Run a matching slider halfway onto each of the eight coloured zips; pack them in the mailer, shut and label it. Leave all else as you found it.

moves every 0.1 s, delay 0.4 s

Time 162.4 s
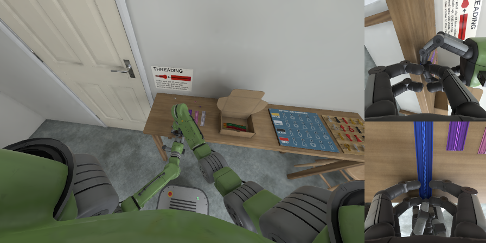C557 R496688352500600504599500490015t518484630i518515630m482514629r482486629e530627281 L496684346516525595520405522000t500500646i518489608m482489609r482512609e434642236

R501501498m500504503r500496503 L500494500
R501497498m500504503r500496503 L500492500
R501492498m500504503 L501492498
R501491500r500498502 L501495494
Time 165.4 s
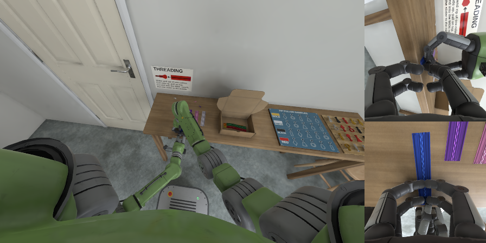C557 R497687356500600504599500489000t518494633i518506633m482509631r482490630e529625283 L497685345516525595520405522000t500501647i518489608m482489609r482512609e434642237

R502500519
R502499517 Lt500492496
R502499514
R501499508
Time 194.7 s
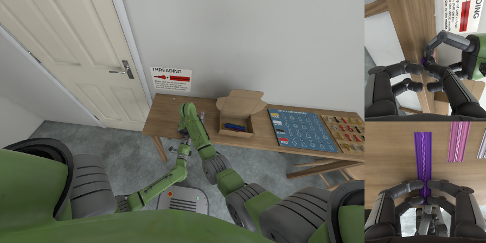C557 R506687353500600503599500485003t518491631i518510631m482511631r482489631e534629279 L506685343517525595520404522000t500502647i518489608m482489609r482512609e435643241

Rt500505499
Rt500506499i500494498 L500501499499500501500t500494497
Rt500503497i500494496m500496498r500504498
Rt500505496i500490494m500493497r500507497 Lt500493497
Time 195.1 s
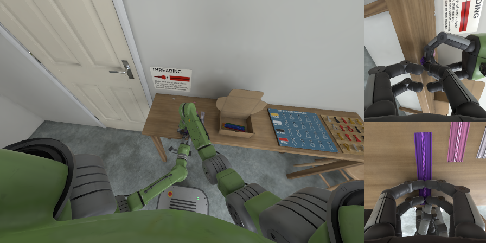C557 R506687353500600503599500485000t518493632i518506632m482510631r482490631e534629279 L506685343517525595520404522000t500501648i518489608m482489609r482512609e435643242

Rt500505495
hold
R501500501
R502500508 Lt500493497
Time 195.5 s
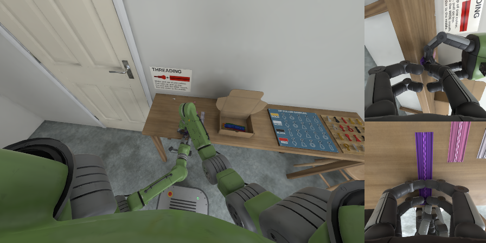C557 R506687353500600503599500485000t518494632i518506633m482509630r482491630e534629279 L506685343517526595521405522000t500501647i518489608m482489609r482512609e436643242

R503500515
R504500519 Lt501492497
R504500520
R503500517
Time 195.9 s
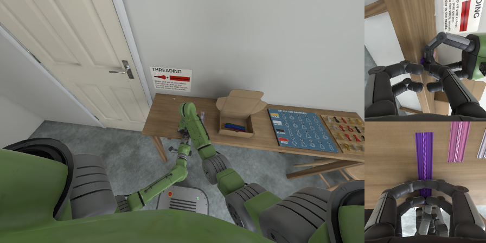C557 R506687353500600503599500485000t518494632i518505632m482509630r482491630e534629281 L506685343517526595521405522000t500501647i518489608m482489609r482512609e436643242

R502500514 Lt500492496
R502500508
hold
hold
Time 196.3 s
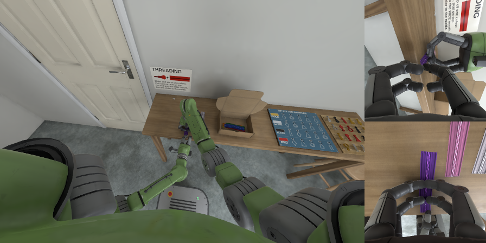C557 R507687361500600503599500485000t518494632i518505632m482509631r482491631e533625288 L506685343517526595521405522000t500500647i518489608m482489609r482512609e436643242

R500500499
L500498498
R500499499 L499493496
R500494499 L498489489
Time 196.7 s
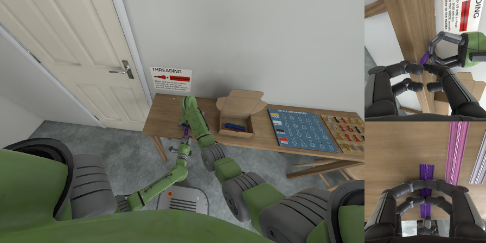C557 R508687364500600503599500485000t518494632i518505632m482509631r482491631e533624289 L506685343517526595521405522000t500500647i518489608m482489609r482512609e436643242

R500487499 L498487483t500498499
R500477499 L499491487t500505502
R501470499 Lt500506503
R507465499500503500500 Lt500506503
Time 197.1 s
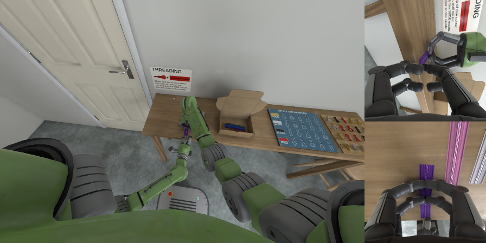C557 R508687364500600503599500485000t518494632i518505632m482509631r482491631e532624289 L505683341517526595521405523000t500494644i518489608m482489609r482512609e433642240

R515465498500507500500
R529472498499514500500
R542481497499522501500 L501498500499500500500
R549486497499525501500 L506492506492499501500
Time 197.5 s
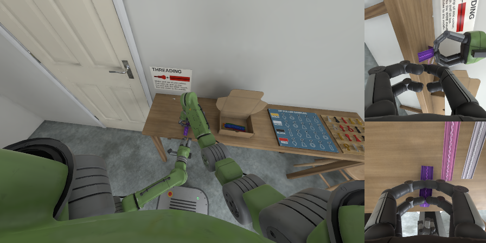C557 R508676364500600504599500484000t518494632i518505632m482509631r482491631e533621289 L505680337517526595521405523000t500498646i518489608m482489609r482512609e431642240

R551488497499526501500 L512487516483499503500
R551489496499526500500 L517488529477499504500
R551489496499526500500 L520490539474499504500
R550489497499526500500 L521491543473499504500
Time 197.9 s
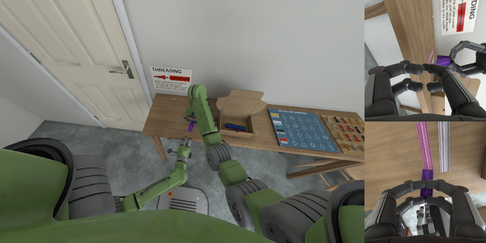C557 R522665363500600504592502460000t518494632i518505632m482509631r482491631e540621288 L505680338517529594521406525000t500500647i518489608m482489609r482512609e432642240

R550489498499526500500 L522491544473500504500
R550489497499526500500 L520492539475500504500
R550489497499525500500 L516493533479500504500
R549491498499525500500 L510495522485500503500
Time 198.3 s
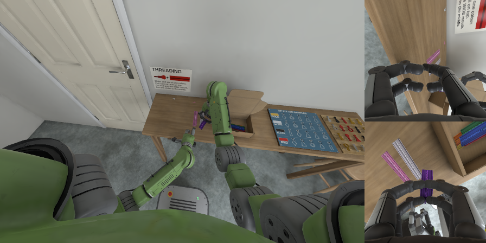C557 R544660362500600503569502428000t518494632i518505632m482509631r482491631e548620287 L512676352513560579525421556000t500500647i518489608m482489609r482512609e451642253

R549493499499526500500e521488507 L506496513491500502500e512492520
R550495500499526499500e522487508 L502498505496500501500e509497514
R548498501500525499500
R541507502500521499500
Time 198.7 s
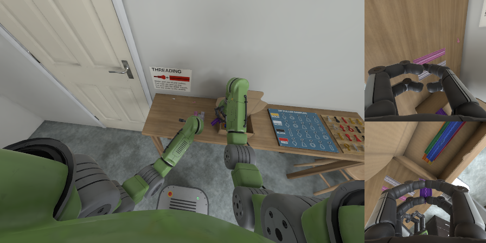C557 R566656361499600502536502407000t518494632i518505632m482509631r482491631e557617288 L520674367508583555528445579000t500500647i518489608m482489609r482512609e469635275

R532517502500517500500
R518528501500509500500
R505536500500503499500
R499536499
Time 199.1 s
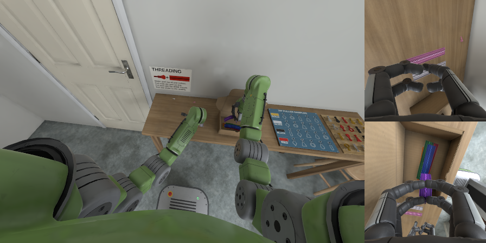C557 R588655362500600501498501400000t518494632i518505632m482509631r482491631e566614291 L521673370507587550529451582000t500500647i518489608m482489609r482512609e471634278

R497531499
R498524499
R498518499
R499516499
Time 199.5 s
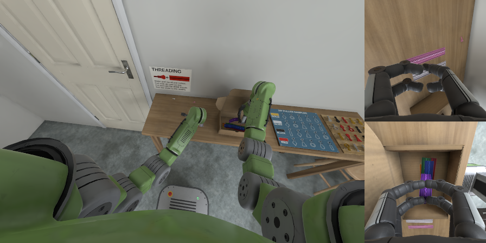C557 R595668362500600499485499401000t518494632i518505632m482509631r482491631e568619291 L521673370507586550529450582000t500500647i518489608m482489609r482512609e470634278

R499514499
R499507499
Rt500505497i500491495
R498499499t500502498i500495496m500497498r500503498
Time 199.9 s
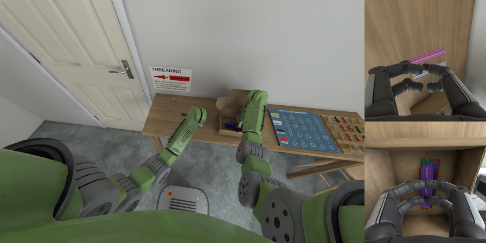C557 R595679362500600500485500401000t518494632i518505632m482509631r482491631e568622290 L521673370507586550529450582000t500500647i518489608m482489609r482512609e471634278

Rt500496499i500503498m500502499r500499499
R499499499t500493499i500508499m500505500r500495500
Rt500493500i500508499m500505500
Rt500495500
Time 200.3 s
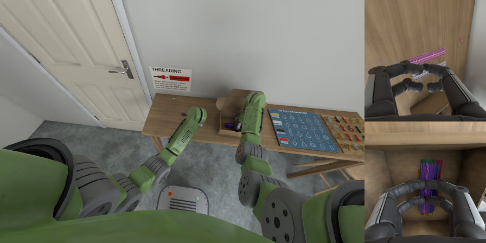C557 R595682362500600500486500401000t518494632i518505632m482509631r482491631e568623290 L521673370507586550529450582000t500500647i518489608m482489609r482512609e471634278

Rt500498500
hold
hold
hold
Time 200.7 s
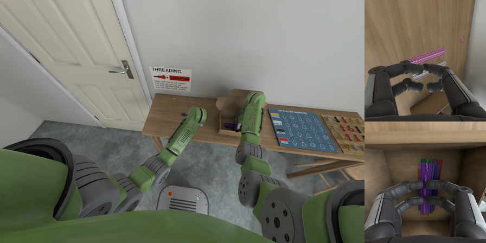C557 R595682362500600500486500401009t518487631i518512631m482513631r482487631e568623290 L521673370507586550529450582000t500500647i518489608m482489609r482512609e471634278

hold
hold
L498499499
R498499499
L498499499
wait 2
R499491499 L499508499
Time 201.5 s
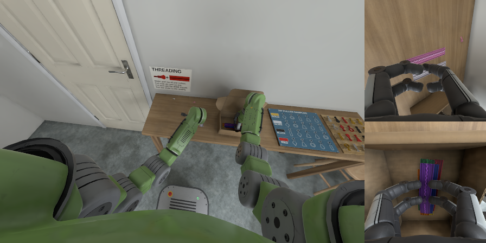C557 R595682362500600500486500401012t518486631i518514631m482514631r482486631e568623290 L521673370507586550529450582000t500500647i518489608m482489609r482512609e470634278

R499481499 L500516499499499500500
R500471499 L500519499
R500466499 L500519498
R499476499 L500514499
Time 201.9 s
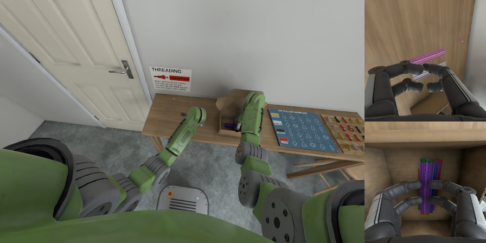C557 R594681362500600500486500401012t518486631i518514631m482514631r482486631e568622290 L521675370507586550529451582000t500500647i518489608m482489609r482512609e470634277

L499509498
L498504493
R499499499 L497502484
L495501473
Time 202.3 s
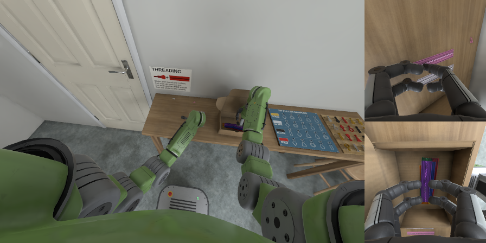C557 R595669362500600500486501401012t518486631i518514631m482514631r482486631e568619291 L521683369507587549528451583000t500500647i518489608m482489609r482512609e470635277

L494501464t500497499
L493501459
L493501459500500500500t500497498
L494502463t500497498
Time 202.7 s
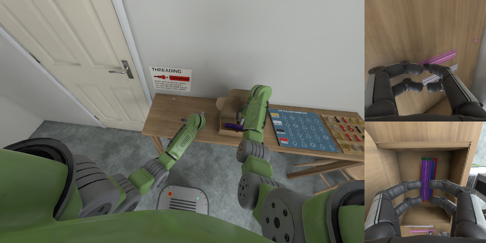C557 R595669362500600500486500401012t518486631i518514631m482514631r482486631e568619291 L520683363507587549528451582000t500502648i518489608m482489609r482512609e467637272

L495501469
L496501479
L497501489
L498498494
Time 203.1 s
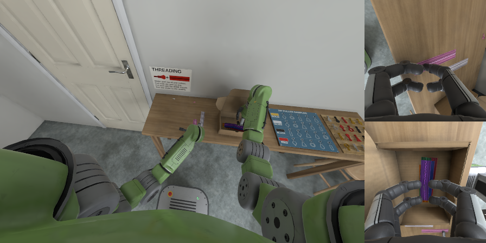C557 R595669362500600500486500401012t518486631i518514631m482514631r482486631e568619291 L518684347507586550528450582000t500501647i518489608m482489609r482512609e460640261

R497498500501499499500t500498500i500503500m500502500r500498500 L499493497
R483489503503496493500t500497500m500503500r500497500 L498485499t500499500
R468482506504492487500i500503500 L493480501499500500500t500501501
R456486508505489482500 L476482506496500500500
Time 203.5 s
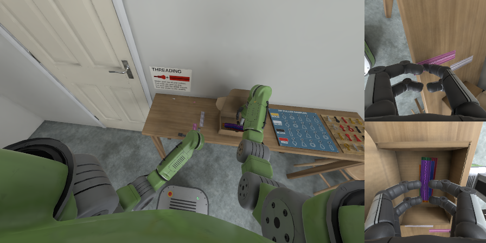C557 R595669362500600500486500401012t518486631i518514631m482514631r482486631e568619291 L517683341507587550528451582000t500499646i518489608m482489609r482512609e457640258

R449495509505488479500 L460486510493500501500
R447501511505487478500 L452488513492500501500
R448504512504487477500 L449489514492499501500
R451511512503488476500 L450490514492499502500
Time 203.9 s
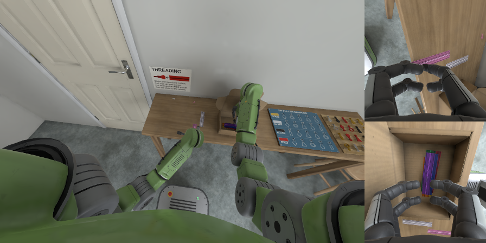C557 R583664365517598507497507400018t518483631i518517631m482516631r482483631e558622288 L512677342507588547528453584000t500499646i518489608m482489609r482512609e456639258

R455518512502488476500 L451490514492499502500
R461525512501489477500 L454490513492500502500
R469528511501490479500 L460491511493500502500
R479524508501493484500 L472494507495499502500
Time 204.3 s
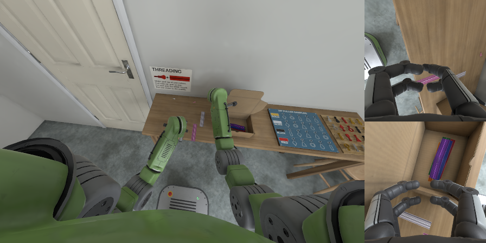C557 R562666371548586518520510402018t518483631i518517631m482517631r482483631e543626285 L491672348506593536529464589000t500499647i518489608m482489609r482512609e455637260

R487516504500496490500 L484496504
R495507501500498496500 L493497501499500501500
R500502499
hold
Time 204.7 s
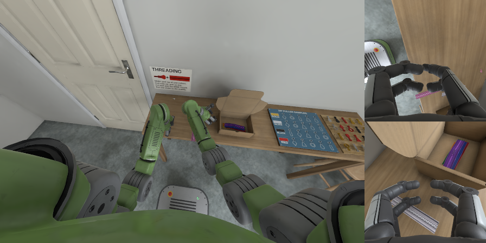C557 R549677376569567527535502406018t518483631i518517631m482517631r482483631e532626287 L474669353504596526529474592000t500499647i518489608m482489609r482512609e455634265

hold
R500499499500500500500
hold
L501500500
